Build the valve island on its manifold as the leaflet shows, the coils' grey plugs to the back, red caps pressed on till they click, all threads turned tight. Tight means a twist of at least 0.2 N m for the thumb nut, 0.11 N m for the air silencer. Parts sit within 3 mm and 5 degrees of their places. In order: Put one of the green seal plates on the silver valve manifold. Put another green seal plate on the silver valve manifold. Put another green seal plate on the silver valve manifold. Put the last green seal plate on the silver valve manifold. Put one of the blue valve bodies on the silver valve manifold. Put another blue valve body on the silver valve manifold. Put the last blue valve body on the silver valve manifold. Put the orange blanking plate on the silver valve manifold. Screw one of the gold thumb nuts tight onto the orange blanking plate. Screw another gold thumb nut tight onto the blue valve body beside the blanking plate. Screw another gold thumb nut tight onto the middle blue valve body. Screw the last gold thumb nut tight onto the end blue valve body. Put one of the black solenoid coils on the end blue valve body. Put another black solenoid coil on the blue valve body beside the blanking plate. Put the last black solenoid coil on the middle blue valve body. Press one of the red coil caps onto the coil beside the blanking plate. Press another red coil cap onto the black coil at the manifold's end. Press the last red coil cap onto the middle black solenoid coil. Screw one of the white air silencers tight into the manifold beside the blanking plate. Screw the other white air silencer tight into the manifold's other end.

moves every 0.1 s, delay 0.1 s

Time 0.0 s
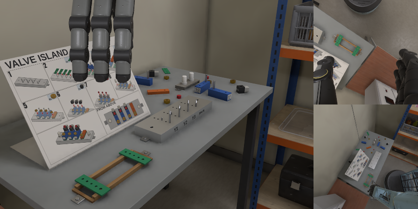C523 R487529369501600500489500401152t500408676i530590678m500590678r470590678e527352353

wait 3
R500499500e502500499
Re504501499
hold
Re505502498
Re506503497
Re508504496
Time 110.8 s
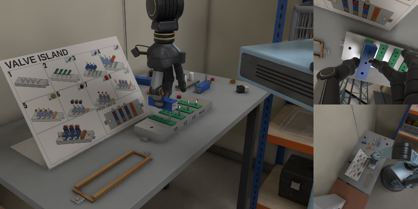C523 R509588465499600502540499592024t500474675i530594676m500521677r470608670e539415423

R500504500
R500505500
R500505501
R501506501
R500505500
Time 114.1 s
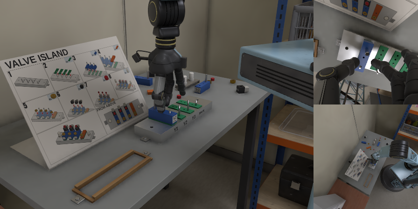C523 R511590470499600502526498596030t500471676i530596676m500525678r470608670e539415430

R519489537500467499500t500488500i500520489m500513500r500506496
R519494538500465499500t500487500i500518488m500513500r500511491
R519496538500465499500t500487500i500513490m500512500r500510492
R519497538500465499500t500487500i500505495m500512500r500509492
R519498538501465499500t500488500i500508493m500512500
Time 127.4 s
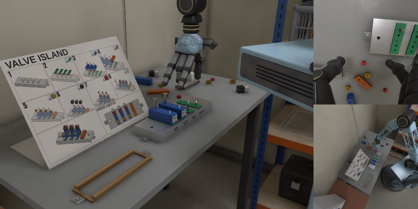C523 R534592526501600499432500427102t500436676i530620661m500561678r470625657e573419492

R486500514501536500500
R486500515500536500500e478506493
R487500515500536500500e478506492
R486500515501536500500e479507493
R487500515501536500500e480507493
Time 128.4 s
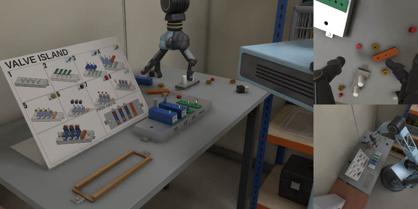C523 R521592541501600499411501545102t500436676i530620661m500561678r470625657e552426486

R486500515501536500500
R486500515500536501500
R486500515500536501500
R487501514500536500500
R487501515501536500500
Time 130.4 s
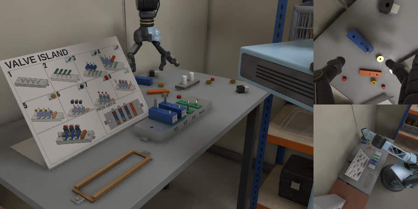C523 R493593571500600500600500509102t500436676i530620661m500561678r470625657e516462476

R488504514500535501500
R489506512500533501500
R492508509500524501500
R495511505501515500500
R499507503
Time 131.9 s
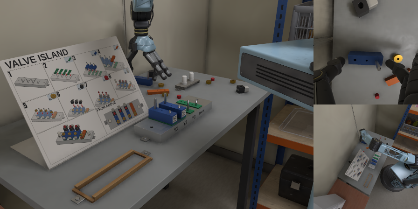C523 R488605577500600500589500454102t500436676i530620661m500561678r470625657e511478479

R501509500t500508500m500496500
R500504500t500507500
R500501500t500503500m500495500
Rt500496500m500495500
Rm500495500
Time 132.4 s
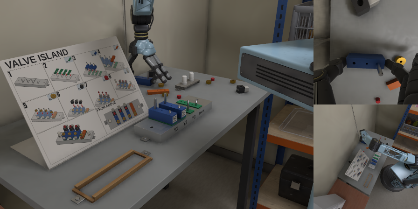C523 R488607577500600500589500454092t500441676i530620661m500556678r470625657e511480480

Rm500495500
Rt500501500i500504496m500498500
Rt500506500i500503498m500493500r500497503
Rt500511500i500499501m500487499r500493506
Rt500513500i500495504m500482498r500493506
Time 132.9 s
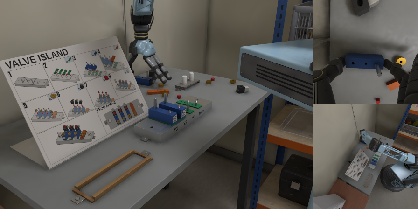C523 R488607577500600500589500454088t500441676i530621660m500552678r470622659e511480480

Ri500491507r500492506
Rt500514499i500491506m500481497r500492506
Ri500492505m500481498r500492506
R501496498500499500500i500492505r500492505
R502489495500497500500i500492505r500492505
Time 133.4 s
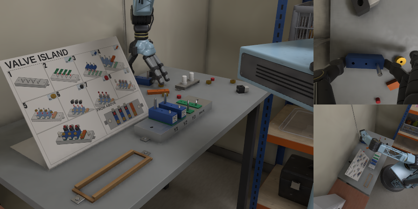C523 R488607577500600500589500454086t500442676i530608669m500552678r470610668e511479480

R505483488500490500500i500492505r500492505
R509482478500480500500i500493504r500492505
R513485470500471500500
R514488465500467500500
R515490464500465499500
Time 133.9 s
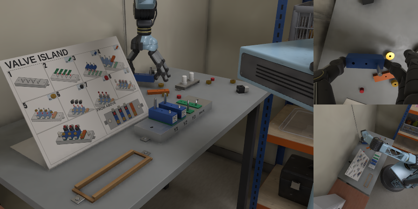C523 R493600566499600500599501489086t500442676i530599675m500552678r470600675e514464473

R515490463500465499500e509466482
R515490463500465499500
R515491462500466499500
R516491464500466499500
R516492464499465499500
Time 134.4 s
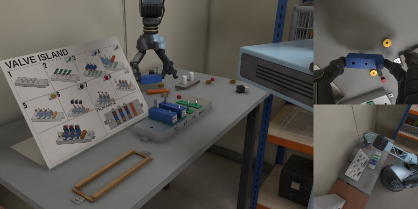C523 R500596547500600501588500548086t500442676i530599675m500552678r470600675e520446465

R515491464499465499500
R515491463499466499500
R515491463500466499500
R515492463500466500500
R515492464499466500500e521474493
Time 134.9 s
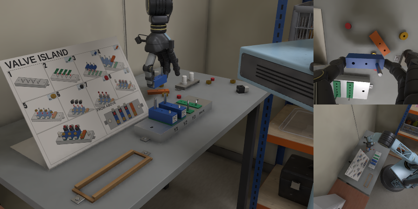C523 R508592529500600501544499590086t500442676i530599675m500552678r470600675e531430462

R515491464499466499500
R515491463499465499500
R515491462499465499500
R516491464499466500500
R515492464500466500500
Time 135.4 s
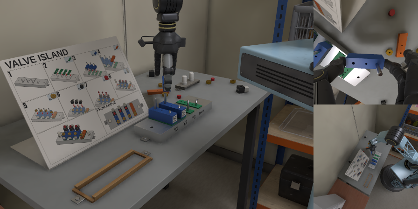C523 R515588510500600500485500599086t500442676i530599675m500552678r470600675e543418458

R515492463500466499500
R515492463499466499500
R514493464499467499500
R514496466499468500500
R512500471499474500500
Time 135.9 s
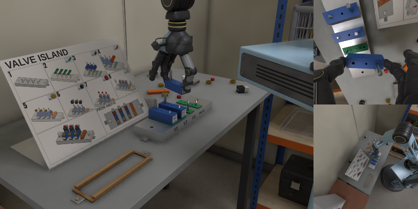C523 R522585492500600500432500573086t500442676i530599675m500552678r470600675e553410455

R508506481499483500500
R504508491499491499500
hold
R500501499
hold
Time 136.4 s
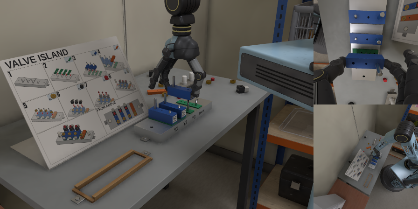C523 R524587487501600499420501560086t500442676i530599675m500552678r470600675e554410456

hold
hold
R502501500500500501500
R503502501500501501500
R502504501
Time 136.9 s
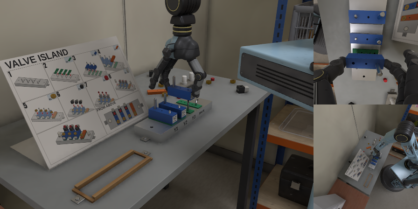C523 R525588487500600499421501561086t500442676i530599675m500552678r470600675e554410457

R500505501
R500506500
R501506500
R501505500
R500505500
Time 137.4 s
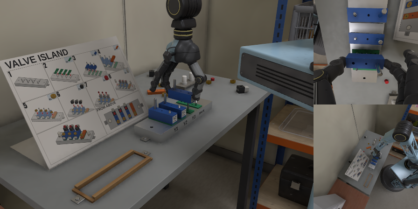C523 R525591487500600499421501561086t500443676i530599675m500552678r470600675e552412460

R500506500
R500506500
R500506500
R500505500
R501506500
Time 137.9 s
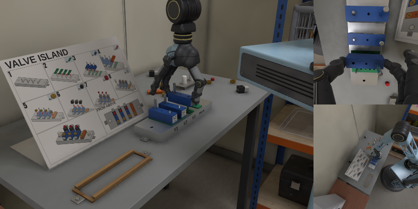C523 R525594487500600499421501561086t500442676i530599675m500552678r470600675e550414462

R501506500
R500506500
R500505500
R500505500
R501505500
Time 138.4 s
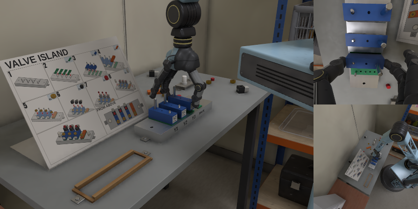C523 R525597487500600499421501561086t500442676i530599675m500552678r470600675e548416464

R500506500
R500505500
R500503500
R500499500
hold
hold
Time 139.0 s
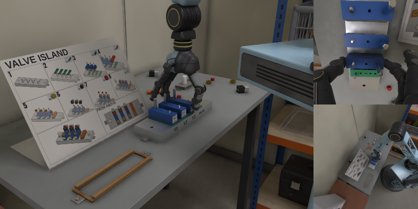C523 R525598487500600499421501561086t500442676i530599675m500552678r470600675e547418465

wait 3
Rt500511500i500499500m500483498
Rt500504500m500493500
R500498500t500499500i500501500m500500501
R500496500i500501500m500501500
R500489501t500499500
R499483504500499500500t500499500m500500499
R495482518500494500500t500498500m500502500
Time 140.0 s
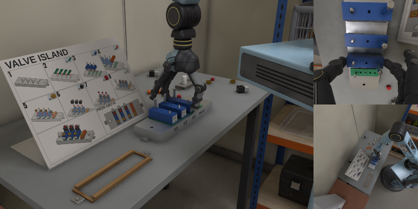C523 R525596487500600499421501561090t500441676i530599675m500554678r470600675e550415463

R490488534500488500500t500494500i500506497m500507500r500506497
R485495547500484500500i500514492m500508500r500514491
R484499551500483500500t500497500i500518488r500514491
R483501552501483500500t500499500i500514489r500512492
R484502552501482500500i500512490r500512490
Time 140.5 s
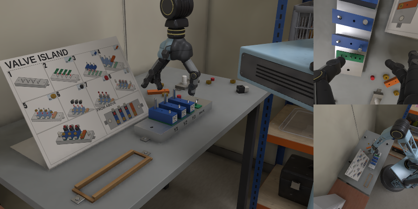C523 R519592506500600499409501541102t500436676i530614666m500561678r470613667e553418473

R483502551501482500500i500508493r500510492
R484502552501482501500i500506495
R483503551501483501500r500504497
R484506551501483501500e500522529
R485510547501484500500
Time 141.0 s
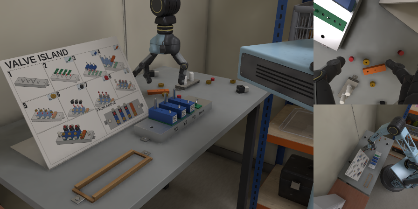C523 R510593532500600500401500511102t500436676i530624657m500562678r470624658e553427488

R487515541501485500500
R491517528501490501500
R495517514500495501500
R498511504501498501500
hold
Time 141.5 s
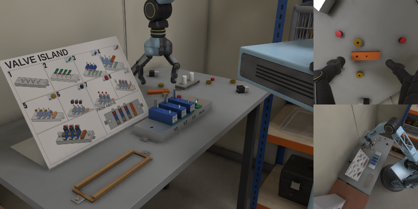C523 R505601547500600499400500493102t500436676i530624657m500562678r470624657e552438498

hold
hold
hold
R500505500
R501511501
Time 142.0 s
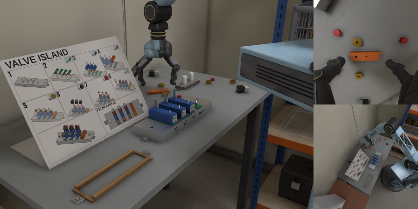C523 R505601547500600500400500492102t500436676i530624657m500562678r470624657e552438498

R501515501
R501514501
R501513500
R500511500t500502500m500498500
R500508500t500505500m500495500
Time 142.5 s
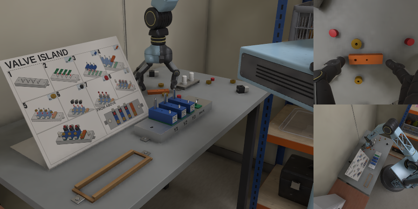C523 R506608547500600500400500492102t500436676i530624657m500562678r470624657e550442501

R500505500
Rm500495500
Rt500502500m500495500
Rt500502500m500495500
Rt500503500m500495500
Rt500504500m500495500
Rt500504500m500495500
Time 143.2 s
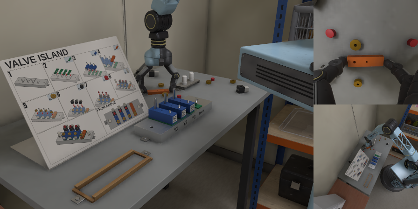C523 R506610547499600501400500492090t500442676i530624657m500555678r470624657e549443501

Rt500504500m500499500
Rt500501500m500497500
Rt500505500i500497503m500490500r500498502
Rt500509500i500493506m500483499r500494505
Rt500511500m500481499r500492507
Rt500512500i500492506m500481499r500492506
Rt500513500i500492506r500492506
Ri500492506r500492506
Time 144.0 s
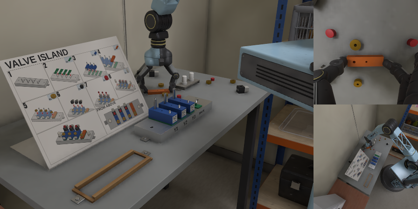C523 R505610547499600501400499492087t500443676i530616664m500553678r470616665e549443501

Ri500492505r500492505
R501497499i500492505m500481498r500492505
R502489497i500492505
R505480490500504500500i500492505r500494503
R511475480500510500500
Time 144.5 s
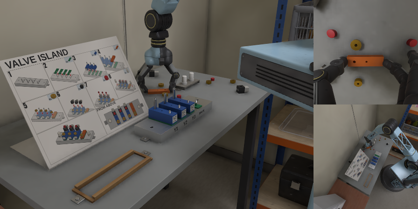C523 R506607546500600500400500492086t500443676i530604672m500553678r470605671e551440499

R517477470500516500500i500497501r500495503
R520481463499518500500r500494503
R522485460499519499500
R523488459500518499500i500497501r500498501
R523490458500518499500i500496502r500498501
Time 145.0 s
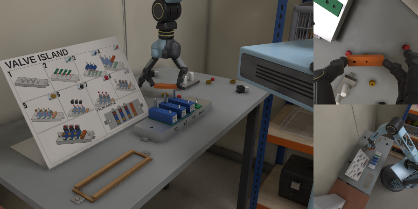C523 R515597530500600501402500521086t500443676i530599674m500553678r470597676e553426485

R523490458500518500500
R523490458499519500500
R523490459499519500500
R523491459499518499500
R522494461500517499500
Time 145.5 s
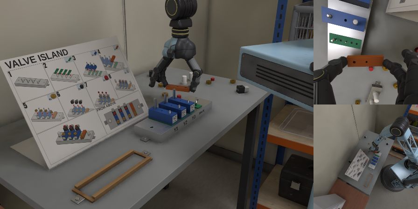C523 R527592509499600501414499551086t500443676i530595676m500553678r470596676e556415472

R518500468500514499500
R511507479499509500500
R506509490499504500500
hold
hold
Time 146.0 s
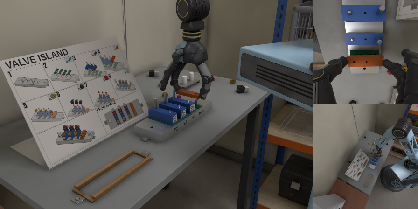C523 R533594498500600501424499566086t500443676i530595676m500553678r470596676e555414469

hold
hold
hold
R500501499
R500503499501500501500
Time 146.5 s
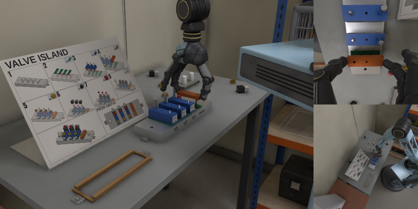C523 R533594498500600501424500565086t500443676i530595676m500553678r470596676e555414469

R500505500
R500505500
R500506501
R500506500
R500506500
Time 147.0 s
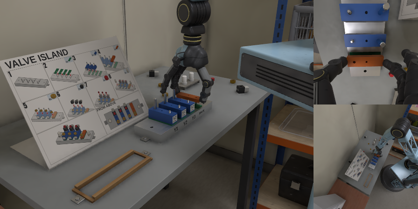C523 R533597498499600502424498565086t500443676i530595676m500553678r470596676e554416471

R500506500
R500506500
R500506500
R500505500
R500505500
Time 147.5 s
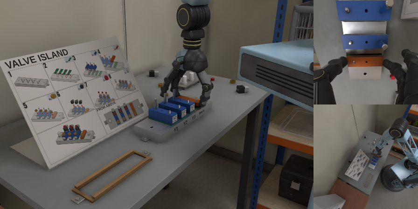C523 R533600497499600502424498565086t500443676i530595676m500553678r470596676e552418473

R500505500
hold
hold
R500500500
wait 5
R501500500t500508500m500488500
R501499500t500502500m500497500
R500498500t500499500m500501500
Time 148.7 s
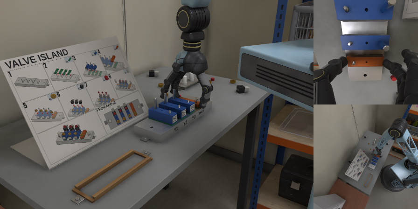C523 R533601498499600502424498565087t500443676i530595676m500553678r470596676e552419474

R500498500
R500496500t500499500
R500493501t500499500m500501500
R499491501t500496501m500503500
R499492501t500493501i500507497m500505500r500507497
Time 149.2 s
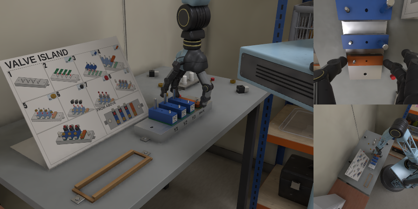C523 R533599498499600502424498565090t500441676i530595676m500555678r470596676e553417472

R499493502t500490500i500517491m500508500r500517491
R498493504t500490499i500517490m500510500r500517490
R496495509t500492499i500513491r500512492
R494497513499501500500t500493499i500515488m500497500r500514488
R493498515499502500500t500500499m500490500
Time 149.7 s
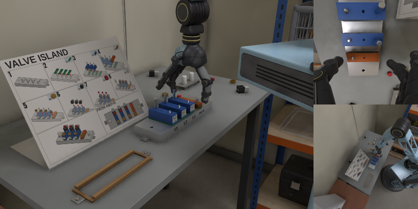C523 R532596500499600502424498565114t500428676i530614666m500566678r470612667e554416471

R492498516t500505500m500488500
R492498515500501500500t500509500m500489500
R492499516500501500500t500511500m500489500
R492500516500502500500t500511500i500501499m500489500
R491500516t500510500m500488500
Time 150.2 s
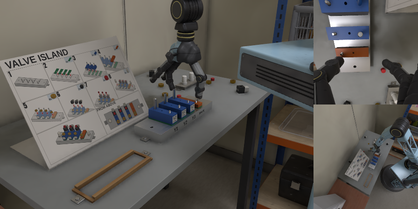C523 R528595508499600501426499567090t500436676i530624658m500549678r470619662e553418474

R491501516500501500500t500509500m500488500
R491501517500501500500t500509500m500488500
R491502518500502500500t500509500m500488500
R491501518t500510500m500495500
R491501518500501500500t500511500m500496500
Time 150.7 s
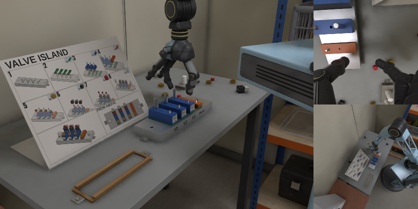C523 R523596516500600500428499569059t500449676i530625657m500531678r470619662e551421477

R492501517500501500500t500512500m500498500
R492502517500502500500t500512500
R491501517t500512500
R491502516500502500500t500503499i500499501m500493499r500505495
R491502516t500511497i500494505m500481494r500502498
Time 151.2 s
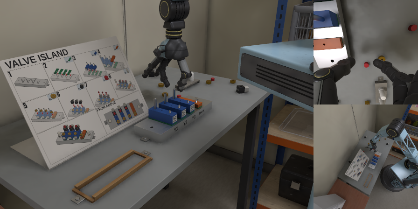C523 R519596525500600500429500571040t500465676i530625657m500529678r470619662e549425480

R492503515t500503500i500501500m500501500r500506495
R493503515500501500500t500503501
R493503514t500500501r500508493
R493504513500501500500r500503497
R494503511
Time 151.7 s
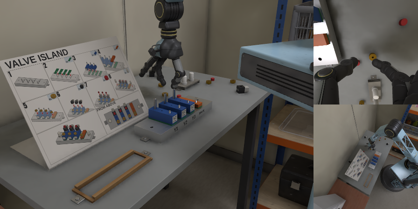C523 R515598532500600500431501572035t500469676i530624657m500528678r470625657e547429484

R496504508500501501500
R497505506
R498505504500501500500
R498505503
R498504503
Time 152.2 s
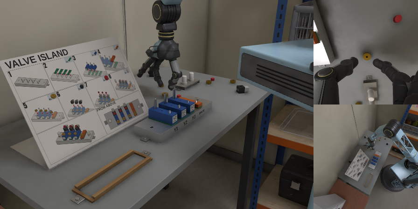C523 R513600536500600500432500573036t500469676i530625657m500528678r470625657e546432486

R499503503
hold
hold
hold
hold
R501506500
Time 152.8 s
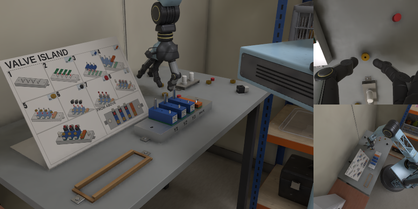C523 R512601537500600500432500573036t500469676i530625657m500528678r470625657e545433487

R502511500
R502515500
R501513500
R500512500
R500511500t500502500m500499500
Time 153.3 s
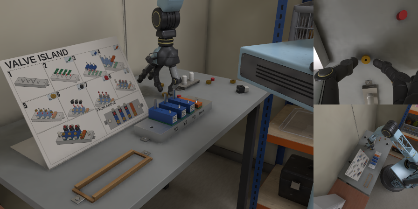C523 R513607537500600500432500573036t500469676i530625657m500528678r470625657e544437490

R500508500t500505500m500496500
R500504500
Rt500505500m500496500
Rt500505500m500496500
R500502501t500505500m500496500
